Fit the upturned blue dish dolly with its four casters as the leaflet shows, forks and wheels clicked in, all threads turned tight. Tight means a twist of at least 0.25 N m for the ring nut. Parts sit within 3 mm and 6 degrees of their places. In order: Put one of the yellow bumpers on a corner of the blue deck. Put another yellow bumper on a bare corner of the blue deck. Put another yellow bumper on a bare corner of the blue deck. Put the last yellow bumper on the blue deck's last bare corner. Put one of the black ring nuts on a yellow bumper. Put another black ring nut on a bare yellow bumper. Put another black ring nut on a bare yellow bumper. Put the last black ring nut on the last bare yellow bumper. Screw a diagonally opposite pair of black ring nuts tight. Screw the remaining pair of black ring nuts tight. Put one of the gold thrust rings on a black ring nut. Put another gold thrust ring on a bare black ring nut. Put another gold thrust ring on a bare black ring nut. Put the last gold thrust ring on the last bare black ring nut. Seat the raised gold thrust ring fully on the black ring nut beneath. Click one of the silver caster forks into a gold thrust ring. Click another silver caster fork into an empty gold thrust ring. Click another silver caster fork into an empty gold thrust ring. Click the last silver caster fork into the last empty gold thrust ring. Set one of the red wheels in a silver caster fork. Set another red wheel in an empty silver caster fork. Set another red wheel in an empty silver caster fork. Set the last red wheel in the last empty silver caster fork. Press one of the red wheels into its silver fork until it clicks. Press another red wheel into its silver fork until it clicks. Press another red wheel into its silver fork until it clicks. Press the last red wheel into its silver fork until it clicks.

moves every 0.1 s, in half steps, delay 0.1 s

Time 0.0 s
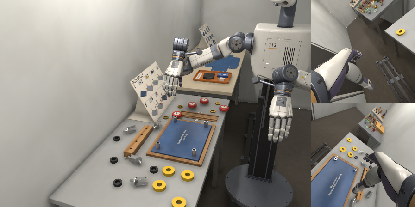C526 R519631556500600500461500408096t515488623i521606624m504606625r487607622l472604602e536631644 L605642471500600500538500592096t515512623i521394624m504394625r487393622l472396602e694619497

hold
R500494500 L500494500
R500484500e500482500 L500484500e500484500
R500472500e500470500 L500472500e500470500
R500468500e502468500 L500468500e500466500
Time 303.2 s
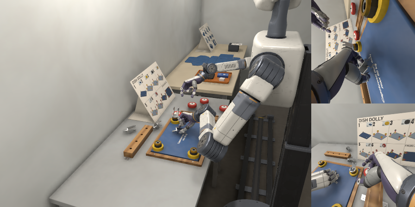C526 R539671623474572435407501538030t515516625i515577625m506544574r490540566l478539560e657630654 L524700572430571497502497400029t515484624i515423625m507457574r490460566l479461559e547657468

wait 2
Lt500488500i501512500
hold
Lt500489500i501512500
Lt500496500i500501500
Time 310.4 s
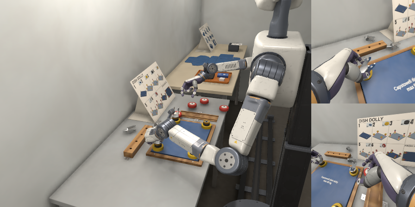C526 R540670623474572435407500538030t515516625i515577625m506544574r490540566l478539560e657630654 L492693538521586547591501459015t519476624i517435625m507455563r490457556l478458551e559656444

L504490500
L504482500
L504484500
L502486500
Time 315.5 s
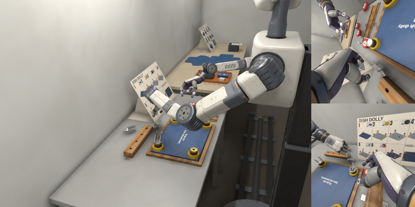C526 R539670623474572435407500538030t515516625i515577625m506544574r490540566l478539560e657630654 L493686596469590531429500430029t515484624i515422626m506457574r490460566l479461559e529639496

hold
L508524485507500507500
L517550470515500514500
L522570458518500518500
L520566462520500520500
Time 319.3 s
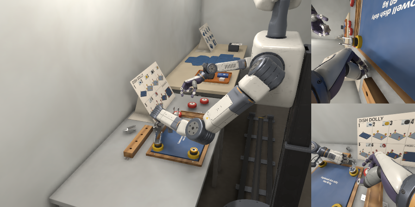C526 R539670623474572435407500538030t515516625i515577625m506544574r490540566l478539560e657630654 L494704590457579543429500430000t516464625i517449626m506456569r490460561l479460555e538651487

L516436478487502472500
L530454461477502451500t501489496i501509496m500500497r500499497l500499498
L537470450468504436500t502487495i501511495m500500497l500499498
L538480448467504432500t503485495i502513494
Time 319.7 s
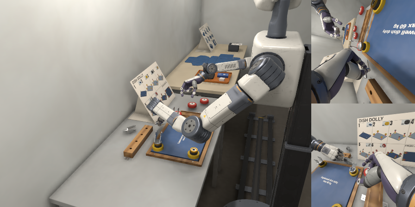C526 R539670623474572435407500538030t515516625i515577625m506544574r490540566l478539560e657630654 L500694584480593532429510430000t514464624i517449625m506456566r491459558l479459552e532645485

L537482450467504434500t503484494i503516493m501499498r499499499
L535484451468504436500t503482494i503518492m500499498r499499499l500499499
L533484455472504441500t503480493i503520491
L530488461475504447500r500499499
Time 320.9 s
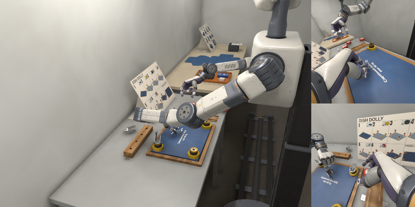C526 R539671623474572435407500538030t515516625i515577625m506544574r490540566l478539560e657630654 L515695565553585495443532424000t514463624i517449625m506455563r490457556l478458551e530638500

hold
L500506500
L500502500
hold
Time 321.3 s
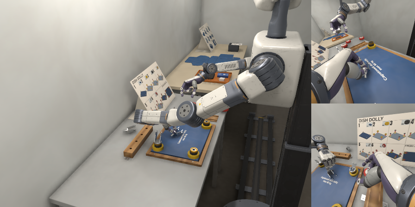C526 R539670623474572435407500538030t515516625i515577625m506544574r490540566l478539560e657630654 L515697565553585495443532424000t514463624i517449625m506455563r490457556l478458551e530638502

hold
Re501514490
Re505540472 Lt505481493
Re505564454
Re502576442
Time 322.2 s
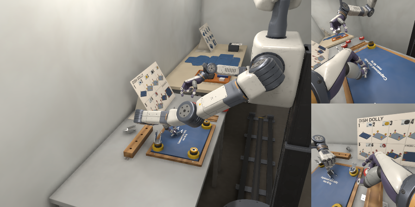C526 R539670623474571435407500538030t515516625i515577625m506544574r490540566l478539560e656651636 L515697565553585495443531424000t515463624i517449625m506455563r490457556l478458551e530638502

Re470564420
Re462560418
Re456554417
Re461540434
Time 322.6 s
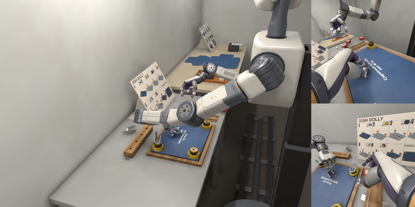C526 R539671623474571435407500538030t515516625i515577625m506544574r490540566l478539560e651660625 L515697565553585495443531424000t515463624i517449625m506455563r490457556l478458551e530638502

hold
hold
hold
Lt504486495i502514494
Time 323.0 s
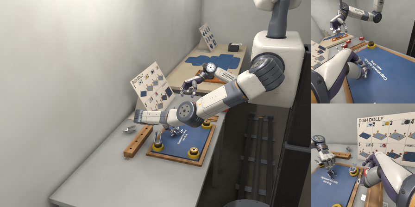C526 R539670623474572435407501538030t515516625i515577625m506544574r490540566l478539560e646665616 L515697565553585495442532425000t515463624i517449625m506455563r490457556l478458551e530638502

Lt501496499i500504499
Lt500501500i500499500
Lt500503500i500497500
Lt500505500i500494500m500500501
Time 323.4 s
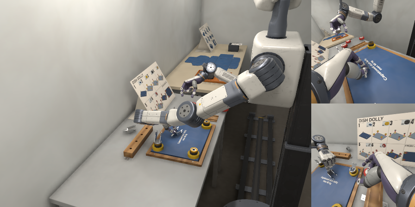C526 R539670623474572435407501538030t515516625i515577625m506544574r490540566l478539560e646665617 L515697565553585495443532424000t514465624i517448626m506455563r490457556l478458551e530638502

Lt500507499i498484500m500501505r500501502l500500503
Lt501507499i498481499m500500506r500502506l501502505
Lt501502500i499491498m500500506r500502504l501503505
Lt501498500i500499499m500500502r500502506l501502505
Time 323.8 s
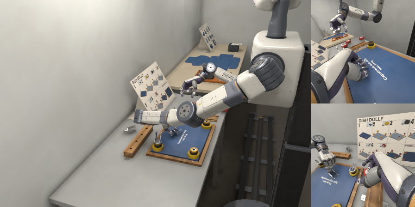C526 R539671623474572435407501538030t515516625i515577625m506544574r490540566l478539560e646665617 L515697565553585495443531424009t515471624i516438626m506456567r490458558l478458553e530638502

Lt500496501m500500502r500501505l500500503
Li500503500m500500502r500501505l500500502
Li500502500r500500502l500500502
Lm500500502r500500501
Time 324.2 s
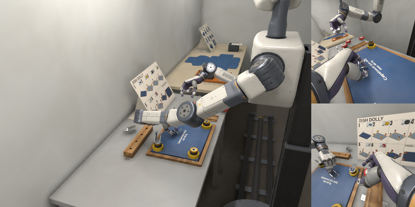C526 R539671623474572435407501538030t515516625i515577625m506544574r490540566l478539560e646665617 L515697565553585495443531424007t515469625i516437625m506456571r490460565l479460558e530638502

Lm500500502
Lm500500502
Lm500500502
R499500494 L496494500
R492498463500506500500 L486470501
R481498428500512500500 L472440503500494498500e480478484
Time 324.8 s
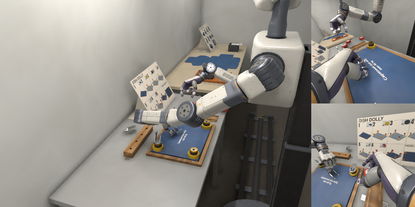C526 R539671623474572435407501538030t515516625i515577625m506544574r490540566l478539560e646665616 L515697565553585495442531424007t515469625i516437625m506456574r490460566l479461559e530638502

R473510395500518500500e495530413 L460416502498480498500e475486453
R468528380502520502500e498530399 L452410497494462497500e480498423
R469552374500522500500e516518421 L444420496490440497500e490512404
R470566384500520500500e526504461 L436438497488426497500e498514403
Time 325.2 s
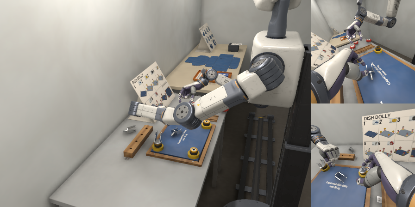C526 R533674603466572439412500548030t515516625i515577625m506544574r490540566l478539560e645670603 L507681565554584502456530415007t515469625i516437625m506456574r490460566l479461559e526636494

R476576403500516500500e523500474 L432454499488418495500
R480574423500512502500e514502477 L432464501488418495500
R486560442500510502500e508502485 L432474501489418493500
R490544459500508500500e505500494 L432484501491418491500
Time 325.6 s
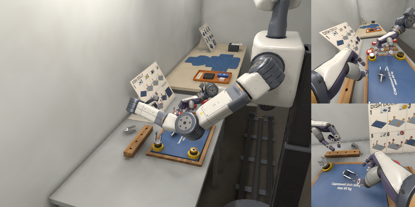C526 R528688584459571443418500558029t515516625i515578625m506544574r490540566l478539560e649670595 L492672566549584525512522403007t515469625i516437625m506456574r490460566l479461559e527639474

R494524477e500500498 L432494499493416491500
L434504501493416489500
R500502500 L436522501493418489500
L433536503495418487500
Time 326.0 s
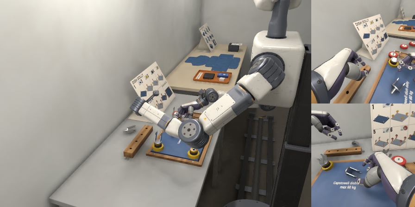C526 R527692581459571444419500559029t515516625i515577625m506544574r490540566l478539560e649670595 L481671567538583542556516419007t515469625i516437625m506456574r490460566l479461559e529640466

L434550501497418488500
L435556503499418488500
L437566503499418488500
L437574503501420488500
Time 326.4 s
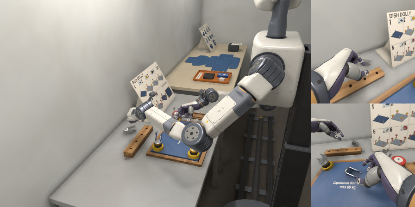C526 R527692581459572444419500559029t515516625i515577625m506544574r490540566l478539560e650670595 L466681568515581557593507465007t515469625i516437625m506456574r490460566l479461559e533646467

L443576504501428488500
L451570503501436490500
L464556502501450492500
L476542501500464496500
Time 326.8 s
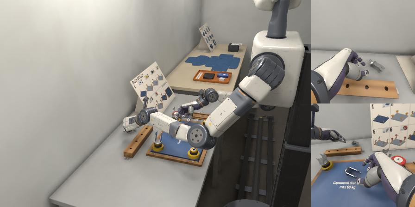C526 R527692581459572444419500559029t515516625i515577625m506544574r490540566l478539560e650670595 L455693569496579561600501506007t515469625i516438625m506456574r490460566l479461559e540653481

L488524503498480498500
hold
hold
hold
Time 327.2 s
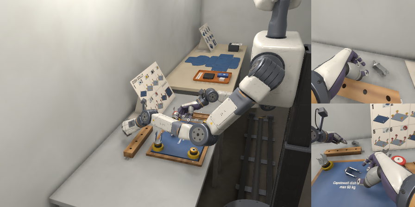C526 R527692581459572444419500559029t515516625i515577625m506544574r490540566l478539560e650670595 L453696569491579560599500515007t515469625i516438625m506456574r490460566l479461559e542654486

hold
R486508482500504500500e489504489
R473516465500508500500e478506478
R465522454500508500500e470508475
R466524456500506500500e472506481
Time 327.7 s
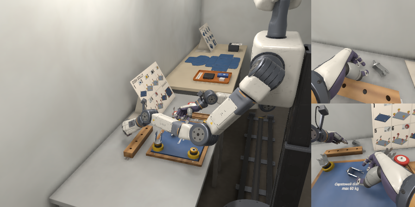C526 R524694576457571445422500562029t515516625i515578625m506544574r490540566l478539560e646671592 L453696569491580560599500515007t515469625i516438625m506456574r490460566l479461559e542654486

R472526465500504500500e474504495
R479528474e479500508 L500500500
R486524482e485500512
R489518487e489500511
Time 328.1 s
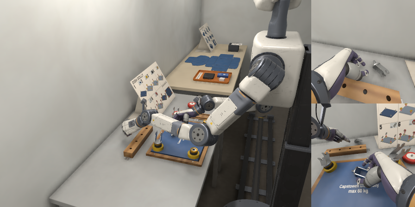C526 R519699571456571446423500563029t515516625i515577625m506544574r490540566l478539560e642672592 L453696569491580560599500515007t515469625i516438625m506456574r490460566l479461559e542654486

R495510491e493500505
Re498500504
hold
R500500500
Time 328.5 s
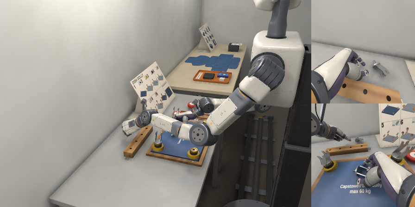C526 R518700570456571446423500563029t515516625i515577625m506544574r490540566l478539560e641672593 L453697569491580560599500515007t515469625i516438625m506456574r490460566l479461559e542654486

hold
Rt500512500i499488500
hold
Rt500512500i500488500
Rt500501499i500497499
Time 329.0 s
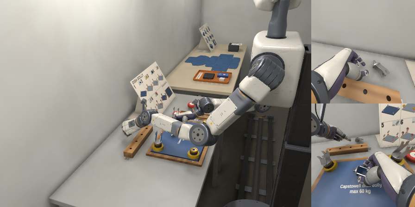C526 R518700570456571446423500563016t515525625i515569626m507544574r490540566l478539560e641672593 L453697569491580560599500515007t515469625i516438625m506456574r490460566l479461559e542654486

Rt501507498i502492498m500500499r500500499l501500499
Rt501513496i502486496m500500497r500500497l501500497
Rt502518495i503483495
Rm500500497r500500497
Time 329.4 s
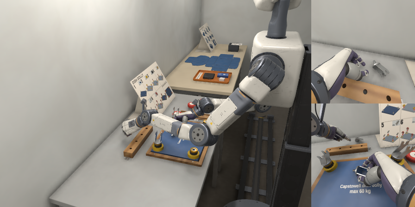C526 R518700570456572446423500563014t515526624i515567625m507544572r490540564l479539558e641672593 L453697569491580560599500515007t515469625i516438625m506456574r490460566l479461559e542654486

Rt502518495i502483495m500500497r500500497l501501497
Rm500500497
Rm500500497r500500497
Rm500500497r500500497l500500498
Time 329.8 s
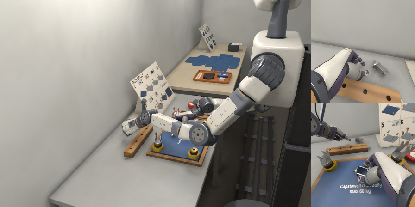C526 R518700570456571446423500563014t515526624i515567625m507544568r490540561l479540555e641672593 L453697569491580560599500515007t515469625i516438625m506456574r490460566l479461559e542654486

hold
R500500500m500500497r500501497l500500498
L500502500
R500502500e502486498 Le504488504
Rm500501498r500501499l500501499e502476496 Le505478507
Re502464496 Le505468509
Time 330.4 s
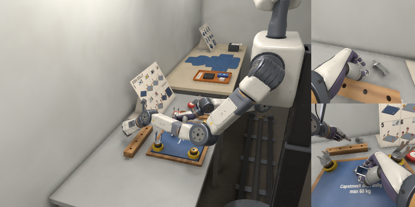C526 R518700570456571446423500563014t515526624i515567625m507544564r490541557l479540552e641671593 L453697569491580560599500515007t515469625i516438625m506456574r490460566l479461559e542654486

Re500462496 Le505464511
Rr499501499l500501499e500458496 Le505458513
Re499458494 Le503458514
Re498460496 Le503458514
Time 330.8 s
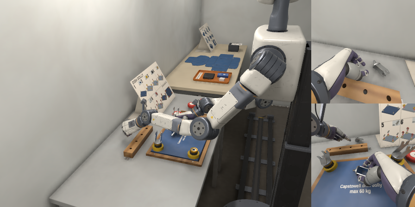C526 R518700570456571446423500563015t515526624i515567625m507545563r490542557l478541552e641664592 L453697569491580560599500515007t515469625i516438625m506456574r490460566l479461559e543647488

R500500500e498464496 L500500500e501464512
Re498472498 Le501470510
R500498502 L500498500
hold
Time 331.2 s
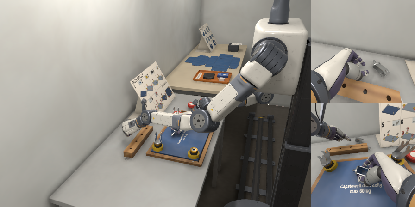C526 R518701570456571446423500563015t515527624i515567625m507545563r490542556l478542551e640657592 L453697569491580560599500515007t515469625i516438625m506456574r490460566l479461559e543640491

hold
R500500500
hold
hold
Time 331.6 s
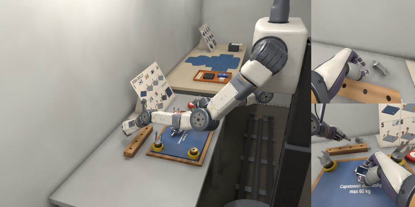C526 R518700570456571446423500563015t515526624i515567625m507545563r490542556l478542551e640657592 L453697569491580560599500515007t515469625i516438625m506456574r490460566l479461559e543639491

R504468500502500500500
R512438503508498497500e508492523
R537426512530494483500e513488546
R568440523551488469500e516488544
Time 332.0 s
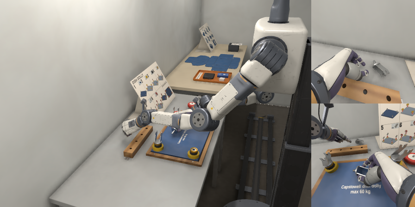C526 R519695570456573447422499563015t515526624i515567625m507545563r490542556l478542551e641657593 L453697569491580560599500515007t515469625i516438625m506456574r490460566l479461559e543639491

R591454530566486461500e518494524
R597462530573484457500e513496513
R596466528573484457500
R595468530573482455500
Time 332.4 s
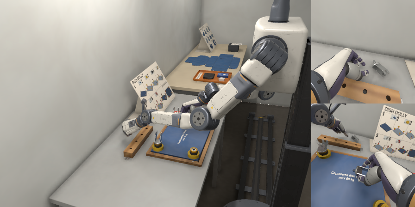C526 R535686576479595477417495555015t515526624i515567625m507545563r490542556l478542551e644655599 L453697569491580560599500515007t515469625i516438625m506456574r490460566l479461559e543638491

R595470530573482455500
R593472530571484457500
R586482527564486460500
R572494524556488466500
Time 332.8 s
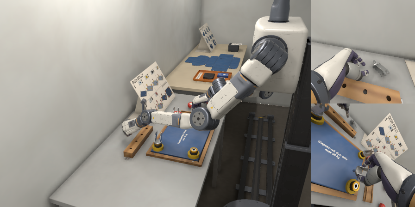C526 R554681583506597522410495543015t515526624i515567625m507545563r490542556l478542551e644654601 L453697569491580560599500515007t515469625i516438625m506456574r490460566l479461559e543638491

R546516517535492477500e512500501
R521532510515496490500
R506528505
R502514502
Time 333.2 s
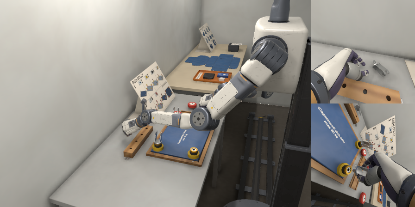C526 R564682588519587547407500538015t515526624i515567625m507545563r490542556l478542551e646654602 L453696569491580560599500515007t515469625i516438625m506456574r490460566l479461559e543638491

hold
R500500500
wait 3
R498500498
R497500494500496498500
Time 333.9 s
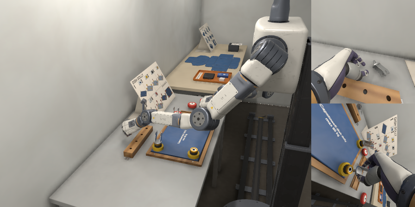C526 R564684588519586547407500538015t515526624i515567625m507545563r490542556l478542551e646654602 L453697569491580560599500515007t515469625i516438625m506456574r490460566l479461559e543638491

R493502491500494496500
R495504491
R496508496
R500510498
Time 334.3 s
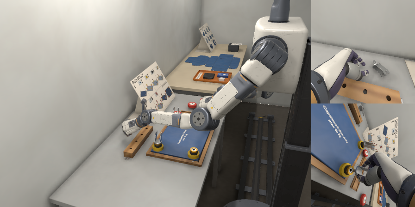C526 R563684587519586547406501535015t515526624i515567625m507545563r490542556l478542551e645654602 L453697569491580560599500515007t515469625i516438625m506456574r490460566l479461559e543638491

R500512500
R502512500
R500512500
R500512500
